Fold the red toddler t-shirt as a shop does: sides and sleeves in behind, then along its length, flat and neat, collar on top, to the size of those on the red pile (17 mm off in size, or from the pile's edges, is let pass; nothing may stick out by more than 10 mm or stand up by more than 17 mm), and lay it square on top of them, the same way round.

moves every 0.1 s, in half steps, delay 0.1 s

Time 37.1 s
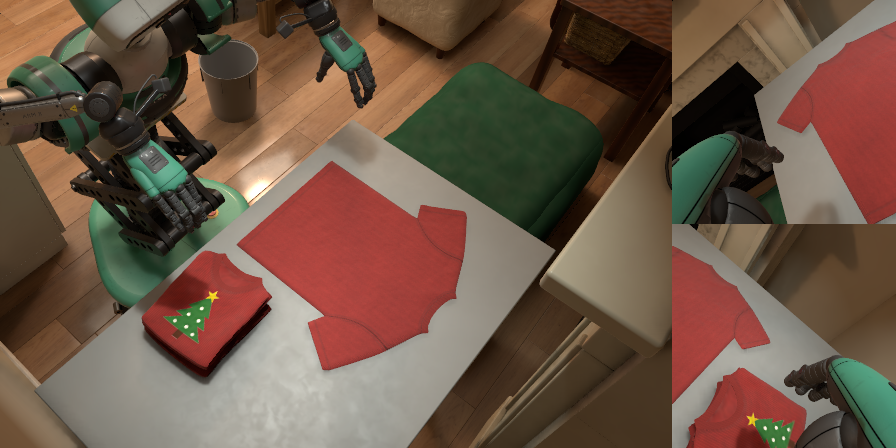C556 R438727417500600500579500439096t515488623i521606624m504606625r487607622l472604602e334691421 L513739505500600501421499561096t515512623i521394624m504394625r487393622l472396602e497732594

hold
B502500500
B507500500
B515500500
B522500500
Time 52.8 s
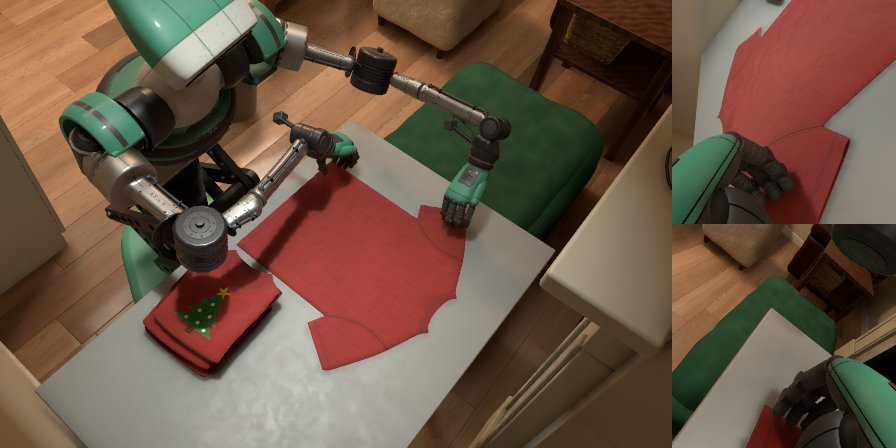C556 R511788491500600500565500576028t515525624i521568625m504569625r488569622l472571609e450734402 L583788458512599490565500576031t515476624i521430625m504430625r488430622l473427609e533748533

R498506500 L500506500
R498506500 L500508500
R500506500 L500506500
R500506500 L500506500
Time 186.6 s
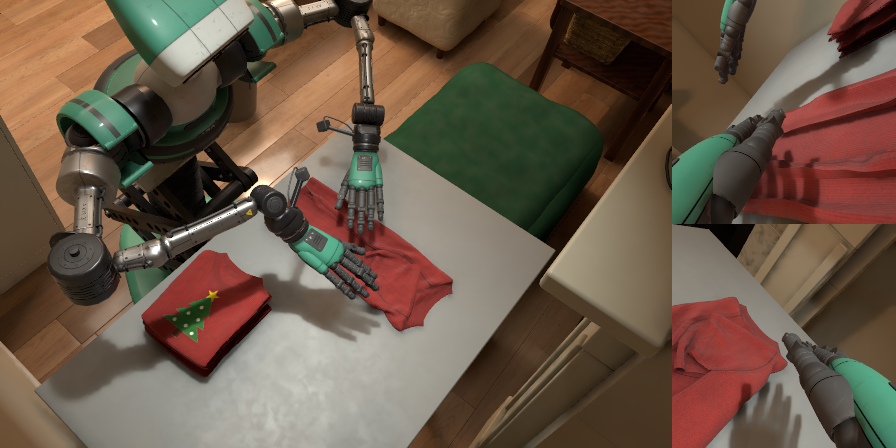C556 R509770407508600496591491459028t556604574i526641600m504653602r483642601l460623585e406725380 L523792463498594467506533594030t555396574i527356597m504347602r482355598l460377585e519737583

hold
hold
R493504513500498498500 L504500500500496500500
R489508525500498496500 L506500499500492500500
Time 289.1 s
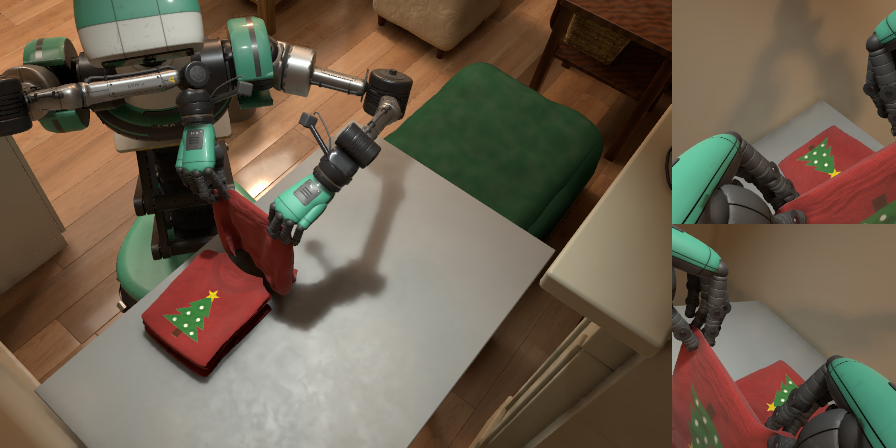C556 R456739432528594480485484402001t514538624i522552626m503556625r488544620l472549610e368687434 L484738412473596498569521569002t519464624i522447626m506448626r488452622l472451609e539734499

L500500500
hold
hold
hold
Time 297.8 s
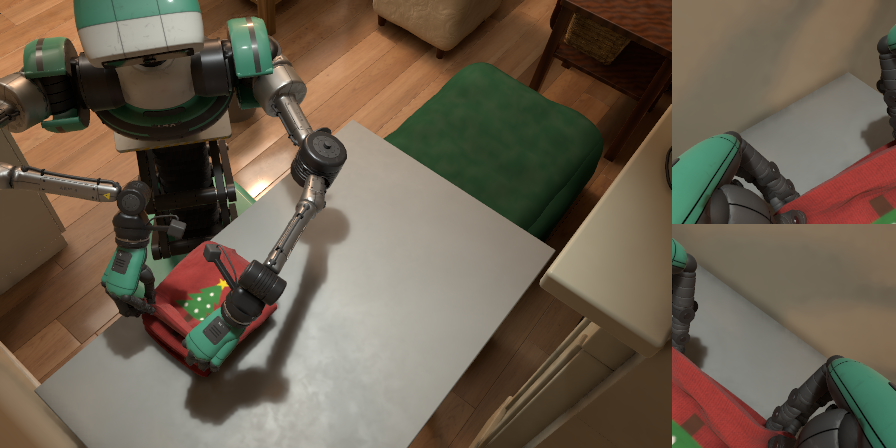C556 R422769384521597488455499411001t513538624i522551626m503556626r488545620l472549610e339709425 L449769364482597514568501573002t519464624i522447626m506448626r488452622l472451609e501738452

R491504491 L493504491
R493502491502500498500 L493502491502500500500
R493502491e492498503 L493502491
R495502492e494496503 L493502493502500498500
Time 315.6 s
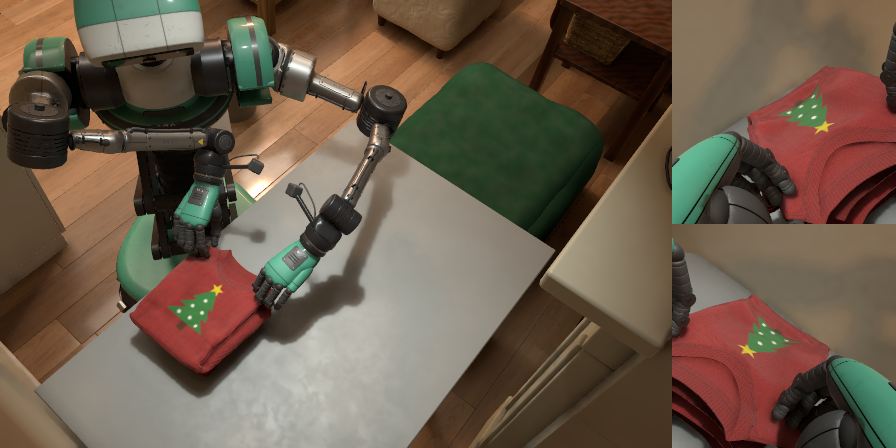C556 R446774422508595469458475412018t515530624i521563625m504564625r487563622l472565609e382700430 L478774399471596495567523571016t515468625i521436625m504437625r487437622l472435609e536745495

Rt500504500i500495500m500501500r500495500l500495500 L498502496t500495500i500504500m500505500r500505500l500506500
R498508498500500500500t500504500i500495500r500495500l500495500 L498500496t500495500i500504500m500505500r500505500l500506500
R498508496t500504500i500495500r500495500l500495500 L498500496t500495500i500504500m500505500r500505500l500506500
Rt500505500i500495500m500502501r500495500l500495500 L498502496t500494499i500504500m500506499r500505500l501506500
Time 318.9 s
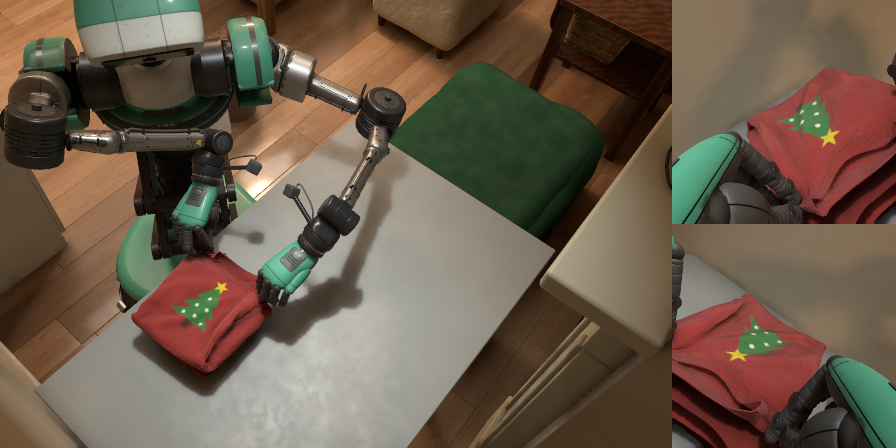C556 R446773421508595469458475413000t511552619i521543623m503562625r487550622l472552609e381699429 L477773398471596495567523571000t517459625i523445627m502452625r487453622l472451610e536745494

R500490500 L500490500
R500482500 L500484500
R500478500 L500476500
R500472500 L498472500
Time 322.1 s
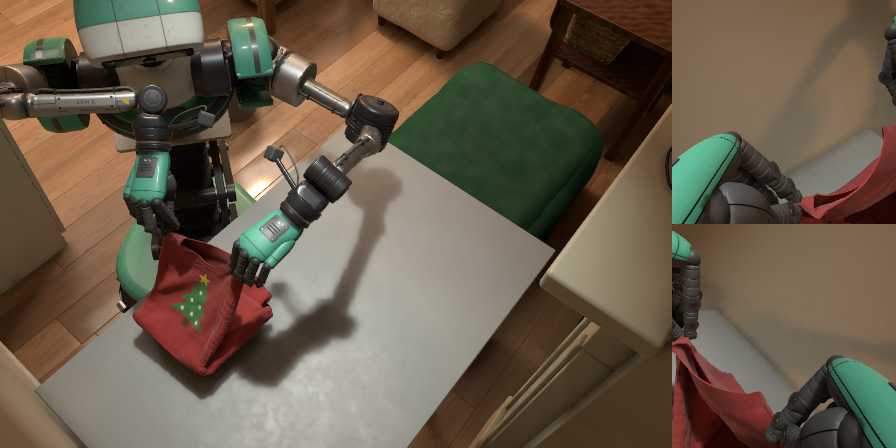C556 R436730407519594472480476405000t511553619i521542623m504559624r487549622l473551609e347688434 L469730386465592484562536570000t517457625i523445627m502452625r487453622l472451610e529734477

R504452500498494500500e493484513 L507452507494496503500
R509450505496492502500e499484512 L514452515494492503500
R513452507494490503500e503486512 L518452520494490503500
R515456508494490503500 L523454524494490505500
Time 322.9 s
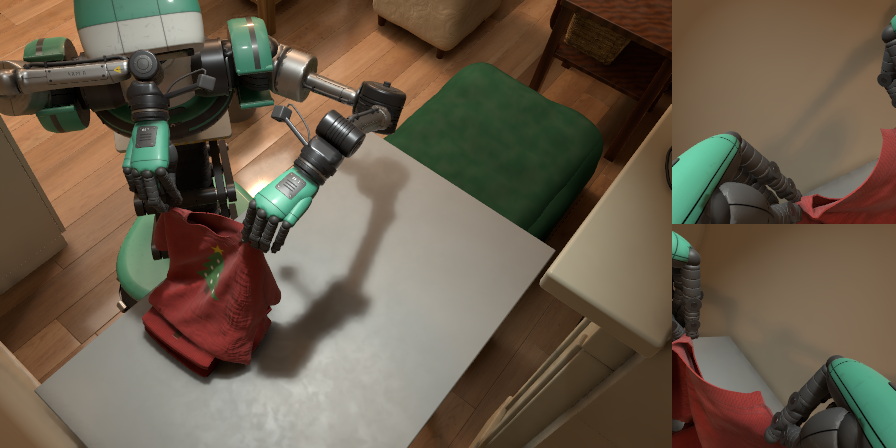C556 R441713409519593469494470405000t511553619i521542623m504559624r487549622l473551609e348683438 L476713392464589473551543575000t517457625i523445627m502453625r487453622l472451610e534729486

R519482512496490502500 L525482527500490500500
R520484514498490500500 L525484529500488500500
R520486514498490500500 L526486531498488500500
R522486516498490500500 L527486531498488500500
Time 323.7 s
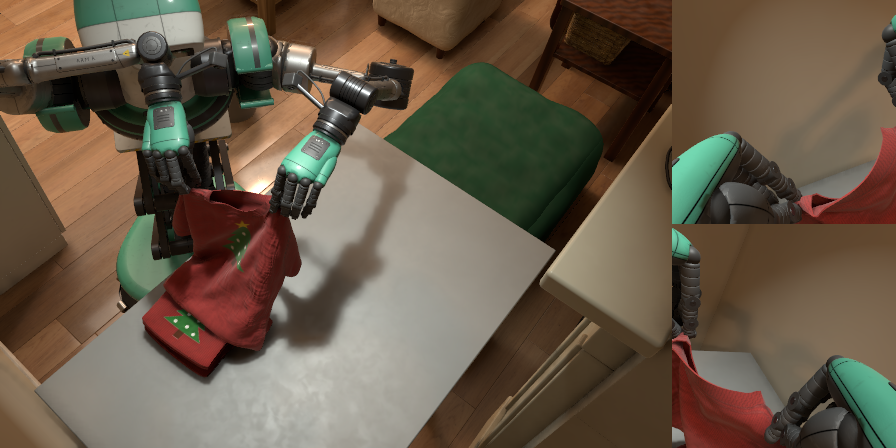C556 R450708415522592469508466406000t511553619i521542623m504559624r487549622l473551609e353681439 L488708405470589465536544582000t517456625i523445627m502453625r487453622l472451610e539728501

R522494516498490500500 L526494533500488500500
R522496516498492502500 L528496533500488500500
R522498516500492502500 L526498531500488500500
R515498510 L516498520500492500500
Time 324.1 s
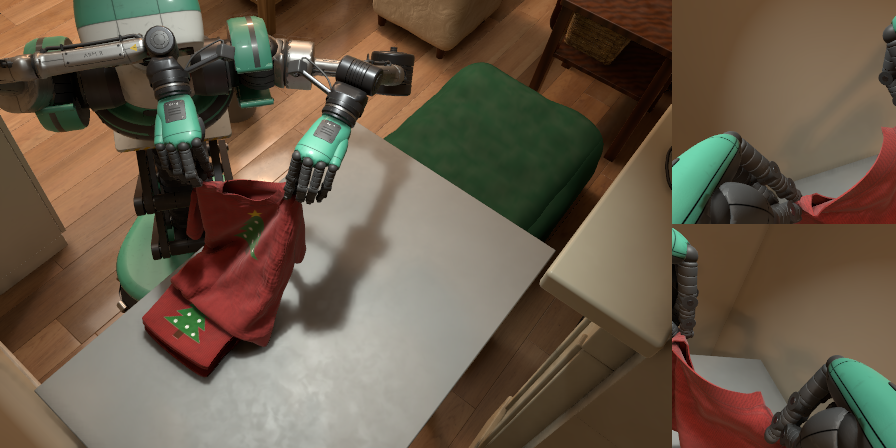C556 R454707418522593469513466407000t511553619i521542623m504559624r487549622l473551609e356680440 L493707411472589463530545584000t517456625i523445627m502453625r487453622l472451610e541727510

L507498509
hold
hold
hold
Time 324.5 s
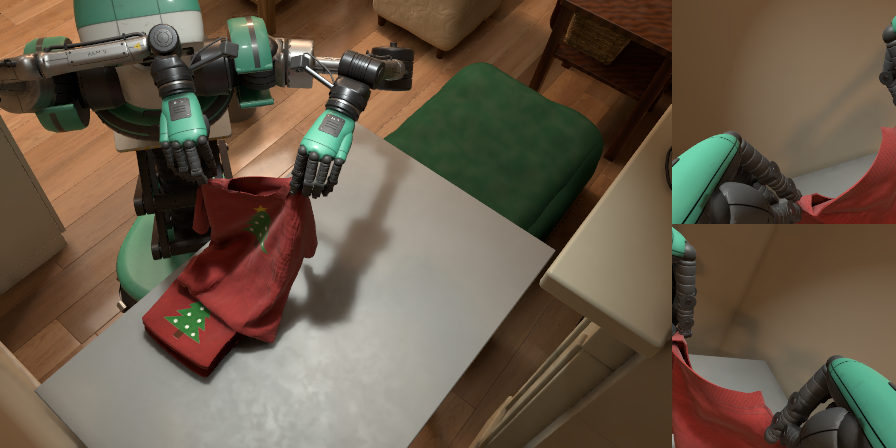C556 R455707418523593470514466407000t511553619i521542623m504559624r487549622l473551609e356680440 L494707412473589463529545585000t517456625i523445627m502453625r487453622l472451610e541727511

hold
hold
hold
hold
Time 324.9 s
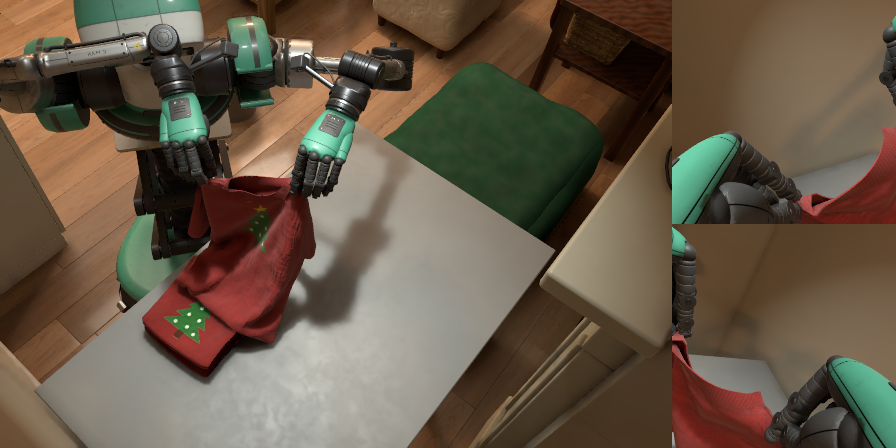C556 R455707418523593470514466407000t511553619i521542623m504559624r487549622l473551609e356680440 L494707412473589463529545585000t517456625i523445627m502453625r487453622l472451610e541727511

hold
hold
hold
hold
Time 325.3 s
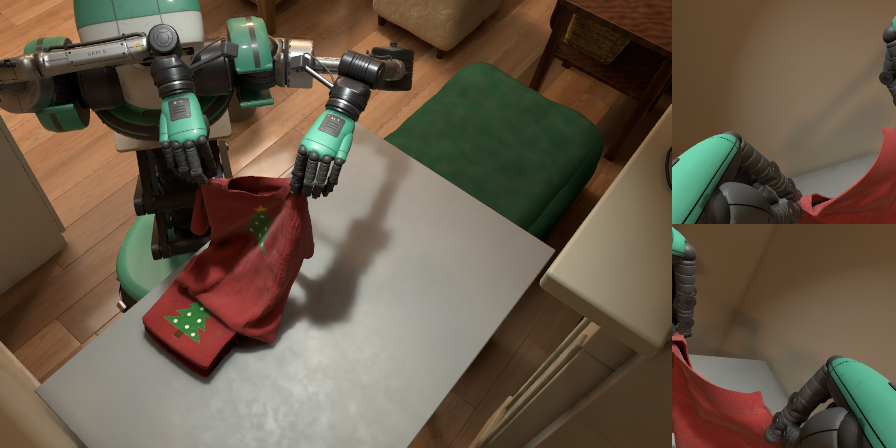C556 R455707418523593470514466407000t511553619i521542623m504559624r487549622l473551609e356680440 L494707412473589463529545585000t517456625i523445627m502453625r487453622l472451610e541727511

hold
hold
hold
hold
hold
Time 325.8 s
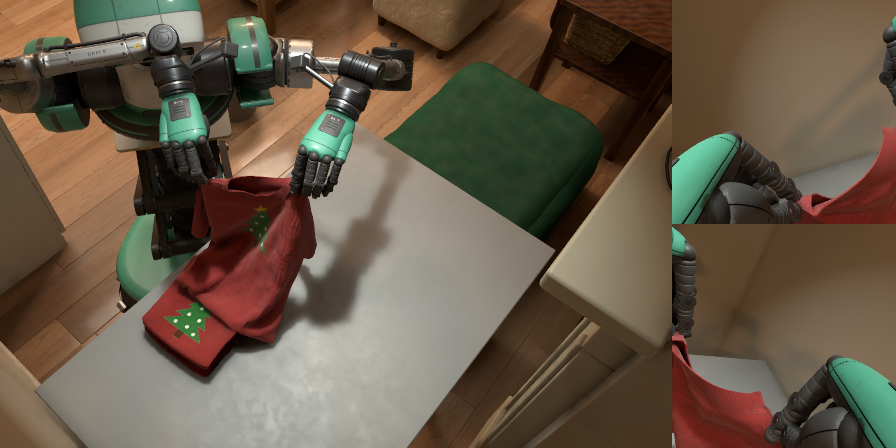C556 R455707418523593470514466407000t511553619i521542623m504559624r487549622l473551609e356680440 L494707412473589463529545585000t517456625i523445627m502453625r487453622l472451610e541727511

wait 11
R498484498498498500500 L496484500500496500500
R496468496494496501500e496504498 L494468501500494502500
R493458493494496501500e497510492 L490458501498494500500
R489460491496498500500e495508492 L490458501498492500500
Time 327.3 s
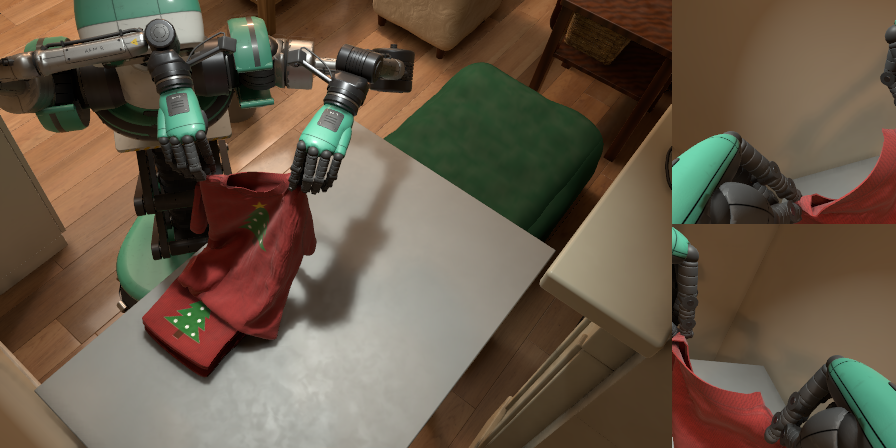C556 R454701417523592468516464408000t511553619i521542623m504559624r487549622l473551609e356681439 L492701412474588461526545585000t517456625i523445627m502453625r487453622l472451610e540726508

R487458489494498501500 L488456501498492500500
R483456488494496501500 L486454501498490500500
R481454488494496501500 L480454500496490500500
R478454484494496501500 L476454499496490500500
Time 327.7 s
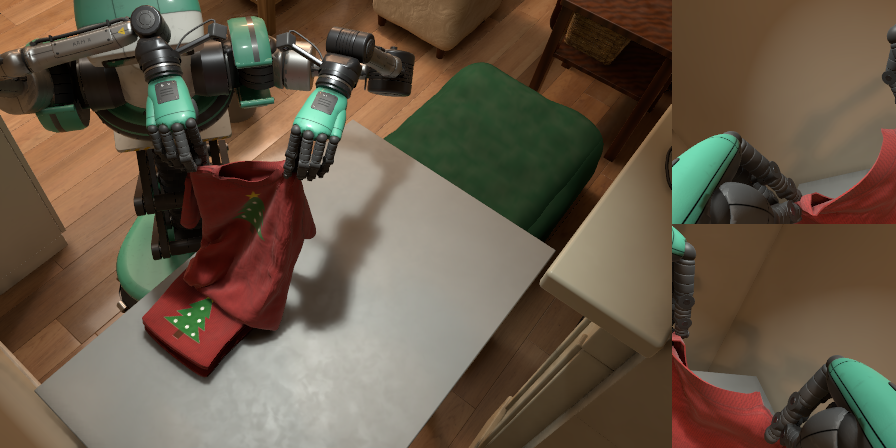C556 R451693415523591465518460410000t511553619i521542623m504559624r487549622l473551609e353680439 L490693412476588458520547586000t517456625i523445627m502453625r487453622l472451610e539723502

R476456482492494499500 L475456497498488500500
R474458481492494499500 L474458497496488500500
R472462481492494499500 L469460495496488500500e489470473
R468464479492496501500 L467464495496488500500
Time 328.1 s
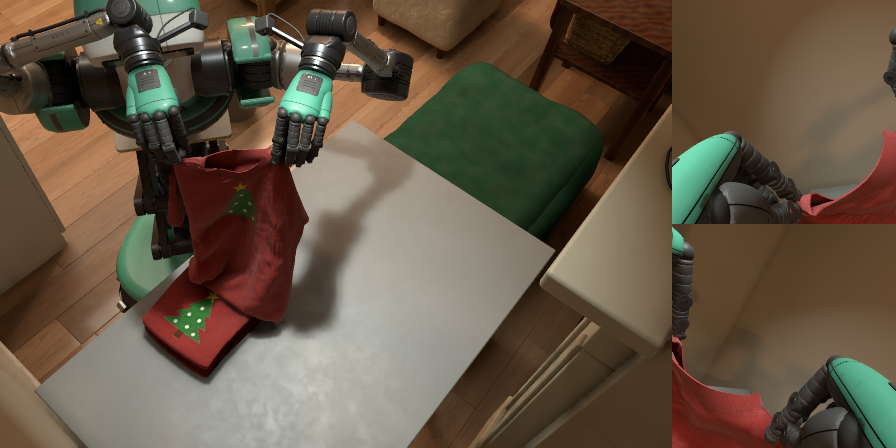C556 R446685411525589461522456413000t511553619i521542623m504559624r487549622l473551609e348681440 L485685411479587455513548587000t517456625i523445627m502453625r487453622l472451610e537718496

R465468478492496499500 L465466496496488500500
R465474476492496499500 L463474494498488500500
R467476475492494499500 L463476490498490498500
R467478477494494499500 L465478490496490498500
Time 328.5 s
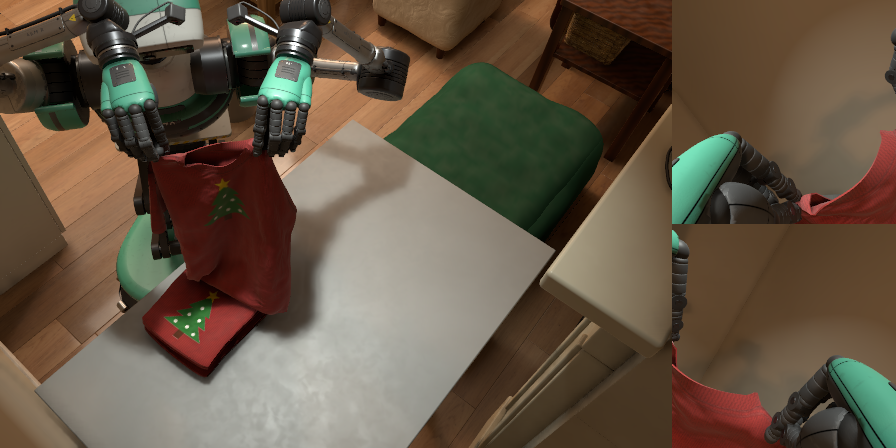C556 R439679406526586457524451416000t511553619i521542623m504559624r487549622l473551609e341683440 L478679409484586452506550586000t517456624i523445627m502453625r487453622l472451610e533712490

R468482479494496499500e469510507 L465482492496490500500
R470484483494498499500 L469484493498492500500e484480482
R481490490 L481490496500494500500
hold
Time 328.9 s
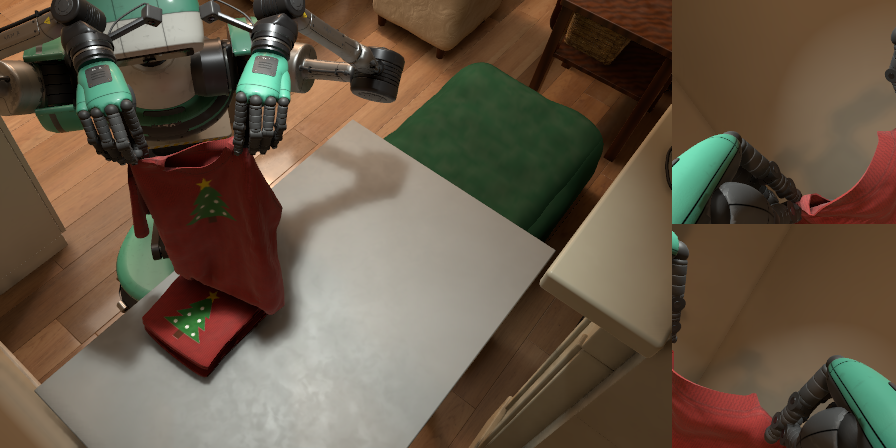C556 R433676402528585454526448419000t511553619i521542623m504559624r487549622l473551609e336685441 L472675407487585449501551586000t517456624i523445627m502453625r487453622l472451610e530708485

L498500502
hold
hold
hold
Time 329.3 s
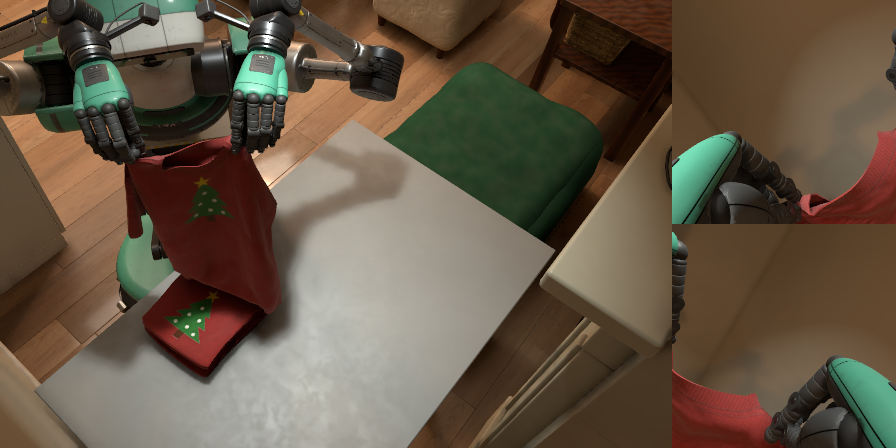C556 R433676402528584454526448419000t511553619i521542623m504559624r487549622l473551609e336685441 L472676407487585449501551586000t517456624i523445627m502453625r487453622l472451610e529708485

hold
hold
hold
hold
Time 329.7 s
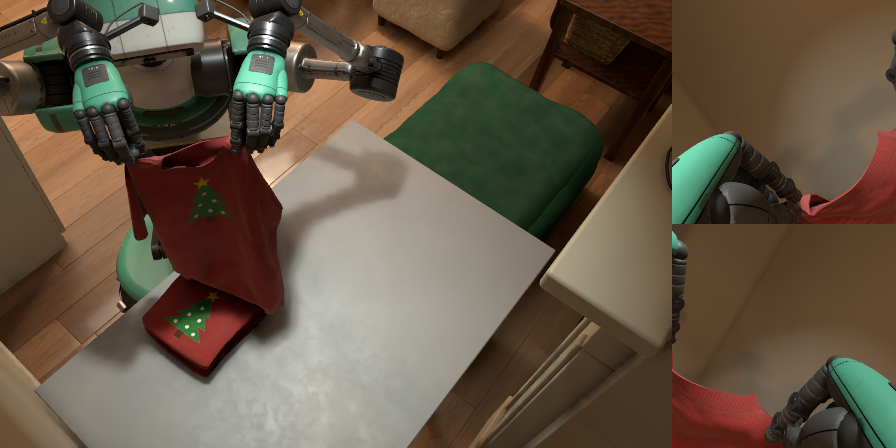C556 R433676402528585454525448419000t511553619i521542623m504559624r487549622l473551609e336685441 L472676407487585449501551586000t517456624i523445627m502453625r487453622l472451610e529708485

hold
hold
hold
hold
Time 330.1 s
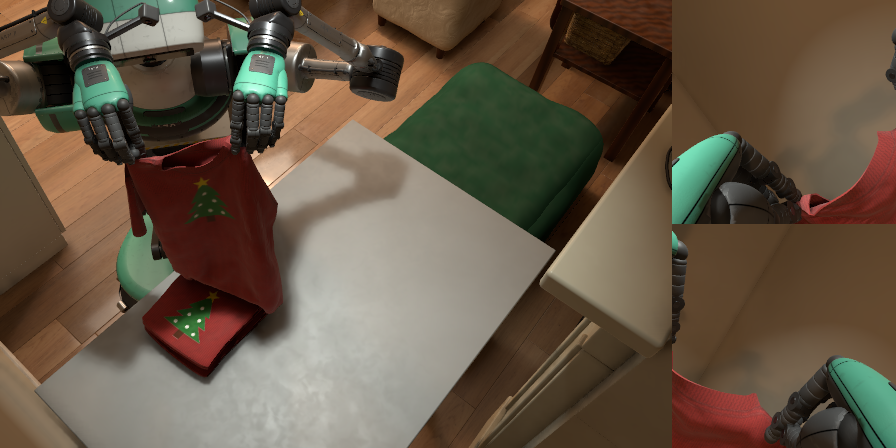C556 R433676402528585454525448419000t511553619i521542623m504559624r487549622l473551609e336685441 L472676407487585449501551586000t517456624i523445627m502453625r487453622l472451610e529708485

hold
hold
hold
hold
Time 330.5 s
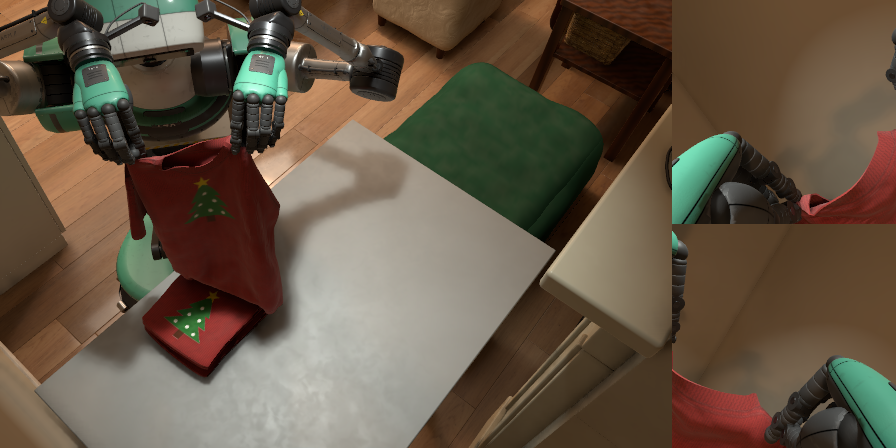C556 R433676402528585454526448419000t511553619i521542623m504559624r487549622l473551609e336685441 L472676407487585449501551586000t517456624i523445627m502453625r487453622l472451610e529708485

hold
hold
hold
hold
hold
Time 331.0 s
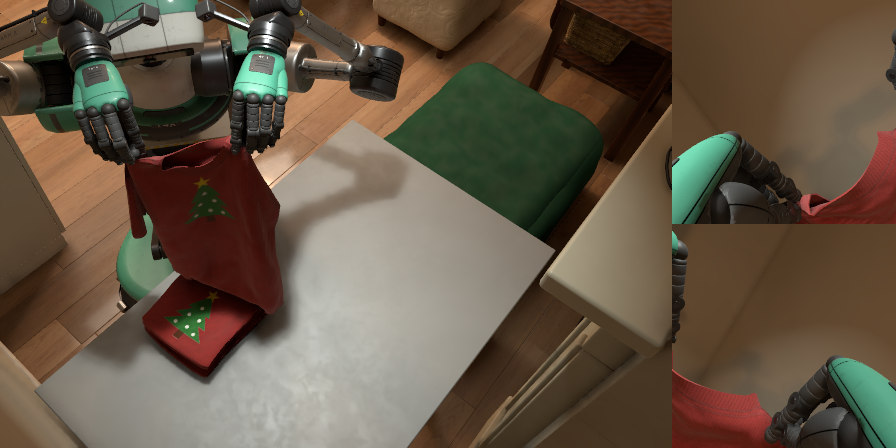C556 R433676402528585454525448419000t511553619i521542623m504559624r487549622l473551609e336685441 L472676407487585449501551586000t517456624i523445627m502453625r487453622l472451610e529708485

hold
hold
hold
hold
hold
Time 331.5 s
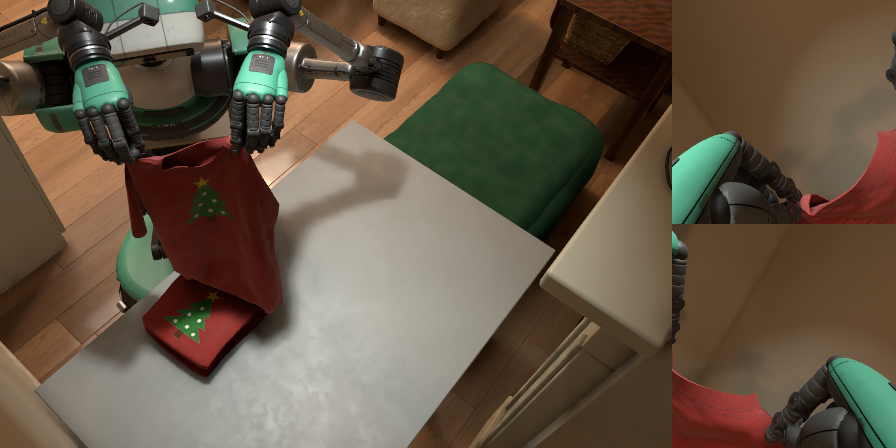C556 R433676402528585454525448419000t511553619i521542623m504559624r487549622l473551609e336685441 L472676407487585449501551586000t517456624i523445627m502453625r487453622l472451610e529708485

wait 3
B499499503
B496497513
L500498502 B491493526
B487489539
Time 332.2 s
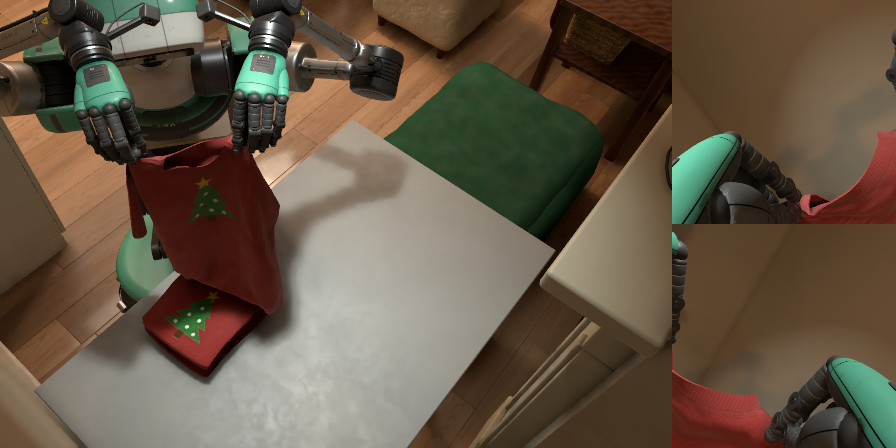C556 R436676403529585456528448419000t511553619i521542623m504559624r487549622l473551609e337685440 L475676410488585449498551586000t517456624i523445627m502453625r487453622l472451610e529708491

L499496506498500500500 B483485551
L496496504 B480483561
B478480570
B476478576
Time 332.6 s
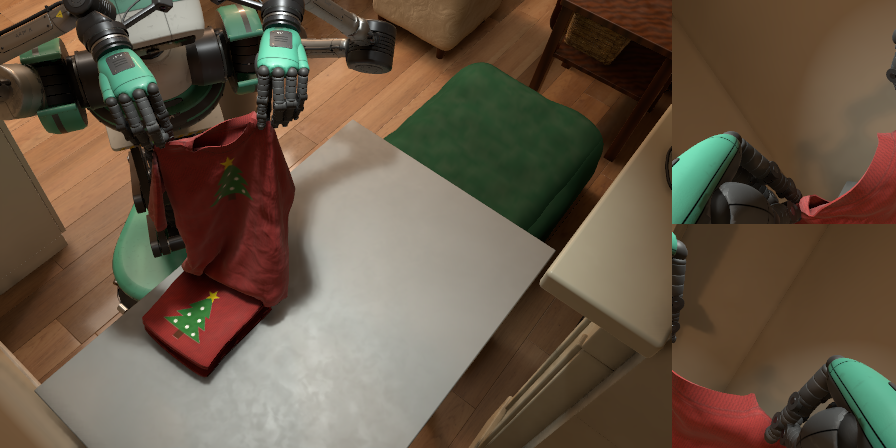C556 R446676414535585460539448424000t511553619i521542623m504559624r487549622l473551609e344685435 L483676426496585447486552584000t517456624i523444627m502453625r487453622l472451610e525708517

B475477580
B474477581
B475477581
B476478578
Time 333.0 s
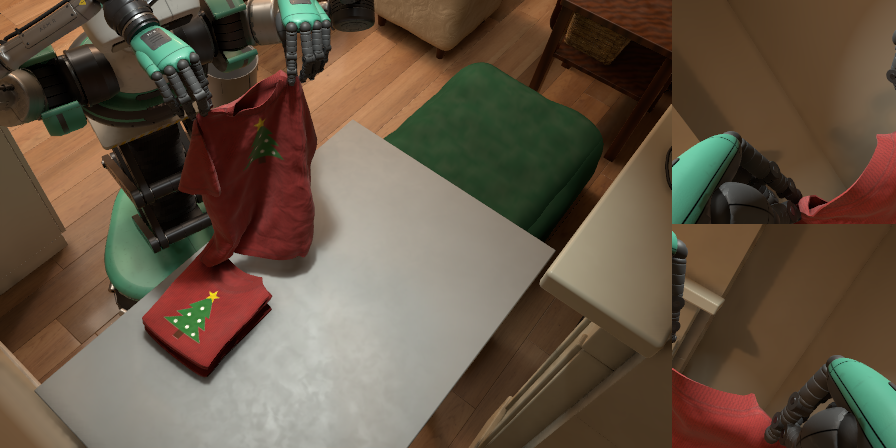C556 R458676433543585469555448435000t511553619i521542623m504559624r487549622l473551609e355685430 L492675453508585448467552579000t517456624i523444627m502453625r487453622l472451610e512708551

B477479572
B479482565
B482485555
B486488544
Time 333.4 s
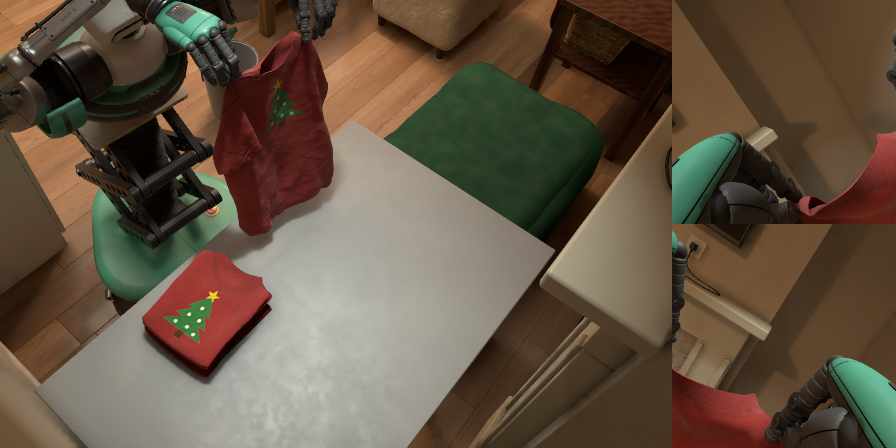C556 R466675451549584478567448447000t511553619i521542623m503559624r487549622l473551609e364685428 L494675477518585450452552571000t517456624i523444627m502453625r487453622l472451610e496708577

B490491531
B494495518
R502500496500498500500
hold
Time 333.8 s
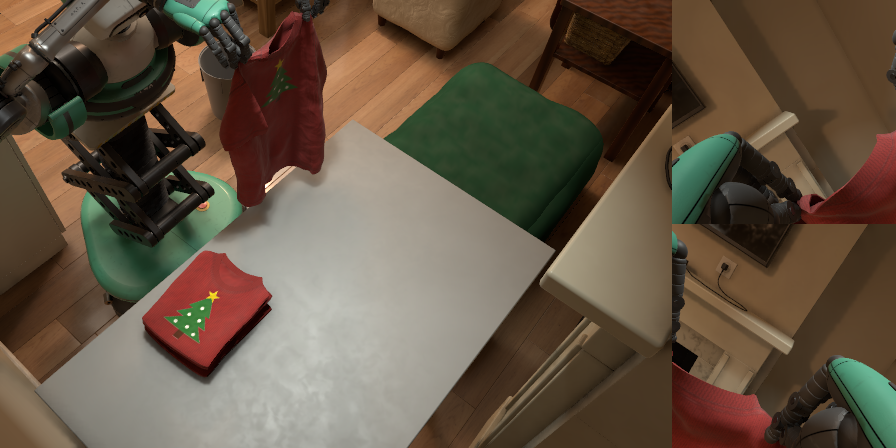C556 R467675459550584482571448453000t512553619i521542623m503559624r487549622l473551609e367685427 L494675487522585452447552567000t517456624i523444627m502453625r487453622l472451610e490708584

hold
hold
hold
hold
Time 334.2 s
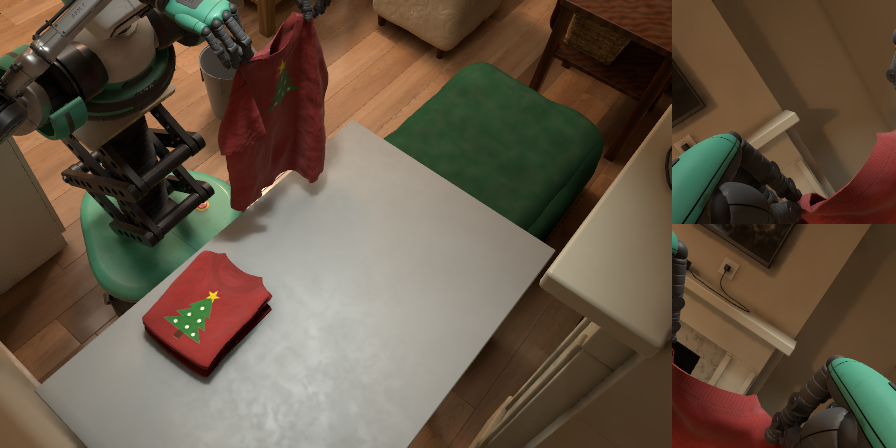C556 R468676458551584482571448453000t512553619i521542623m503559624r487549622l473551609e367685427 L494676487522585452447552567000t517456624i523444627m502453625r487453622l472451610e490708584

hold
hold
L500500500
hold
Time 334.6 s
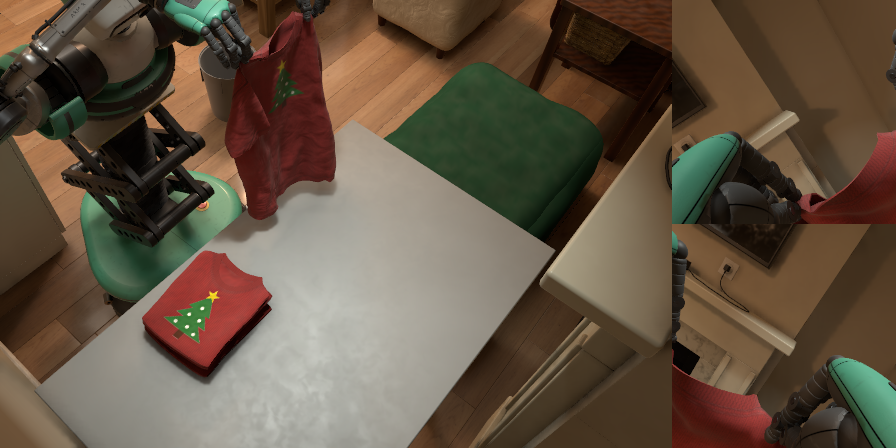C556 R468676458551584482571448453000t512553619i521542623m503559624r487549622l473551609e367685427 L494675487522585452447552567000t517456624i523444627m502453625r487453622l472451610e490708584

hold
hold
hold
hold
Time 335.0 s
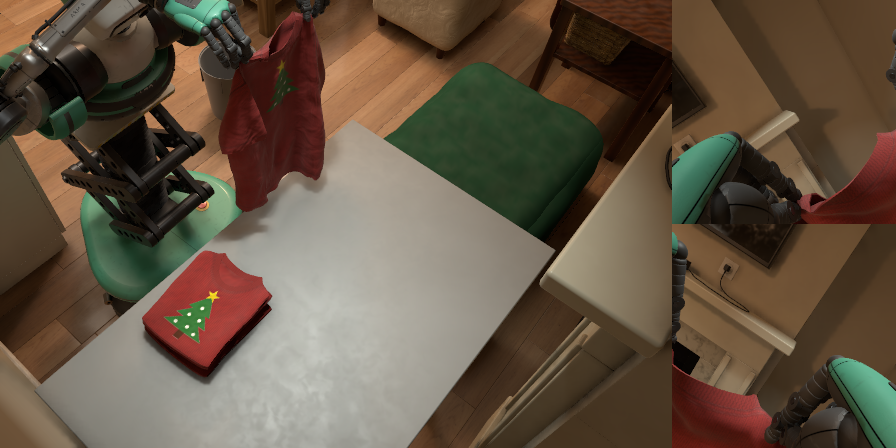C556 R468676458551584482571448453000t512553619i521542623m503559624r487549622l473551609e367685427 L494676487522585452447552567000t517456624i523444627m502453625r487453622l472451610e490708584

hold
hold
hold
hold
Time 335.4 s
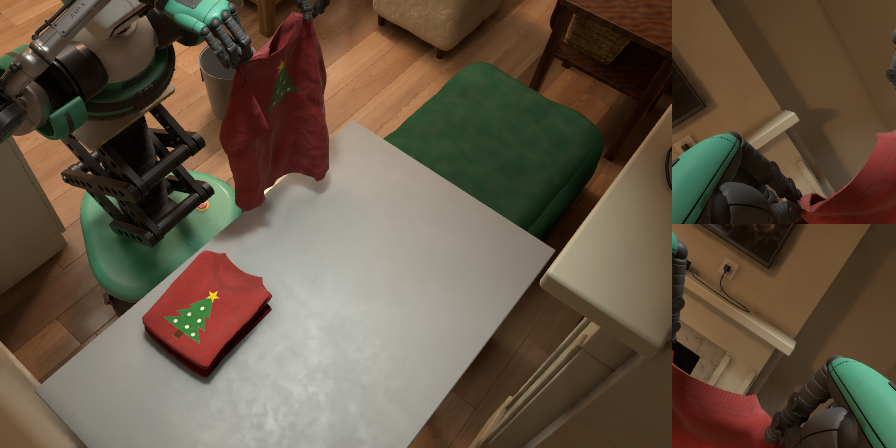C556 R468676458551584482571448453000t512553619i521542623m503559624r487549622l473551609e367685427 L494676487522585452447552567000t517456624i523444627m502453625r487453622l472451610e490708584

hold
hold
hold
hold
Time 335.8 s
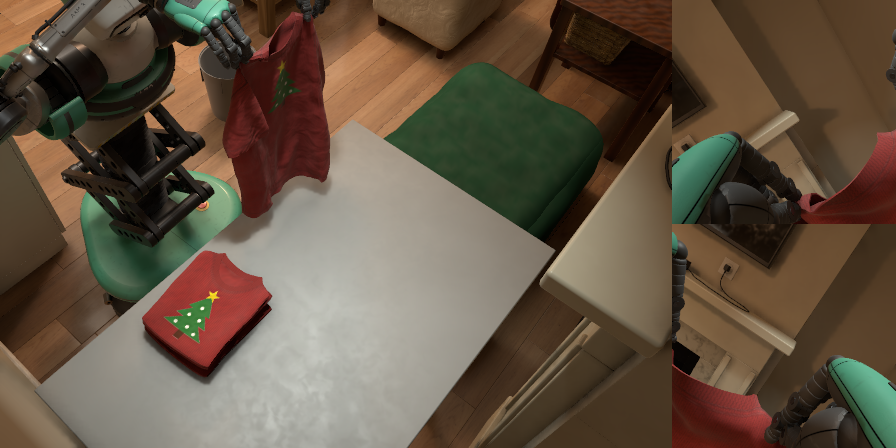C556 R468676458551584482571448453000t512553619i521542623m503559624r487549622l473551609e367685427 L494676487522585452447552567000t517456624i523444627m502453625r487453622l472451610e490708584

hold
hold
hold
hold
